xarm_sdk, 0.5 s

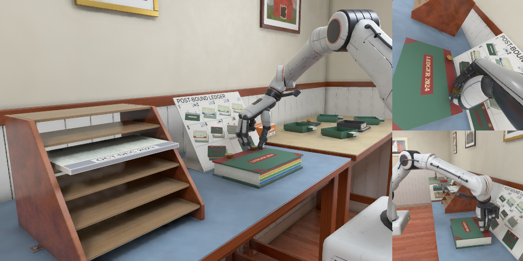R 679 -258 77, 1 0 -100, 51 86 0, 18, tips 26 45 177, 29 87 178, 4 83 177, -14 60 88, -31 58 79. Base. Camera -50 674 351, 74 -65 -18, -66 -75 -2
arm.set_servo_cartesian([678.9, -257.9, 77.1, 179.9, 0.7, 149.4])
arm.set_gripper_position(112)
arm.move_thumb(26.0, 45.5, 177.1)
arm.move_index(29.4, 86.9, 178.4)
arm.move_middle(4.2, 82.7, 177.1)
arm.move_ring(-14.3, 59.7, 87.8)
arm.move_little(-31.1, 57.7, 79.0)
base.move(0.0, 0.0, 0.0)

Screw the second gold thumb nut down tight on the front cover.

arm.set_servo_cartesian([678.9, -257.7, 77.2, 179.9, 0.7, 149.3])
arm.set_gripper_position(165)
arm.move_thumb(22.5, 40.8, 176.9)
arm.move_index(36.1, 87.5, 178.0)
arm.move_middle(5.0, 90.3, 177.6)
arm.move_ring(-14.4, 59.6, 87.3)
arm.move_little(-30.2, 57.8, 78.1)
base.move(0.2, 0.0, 0.0)
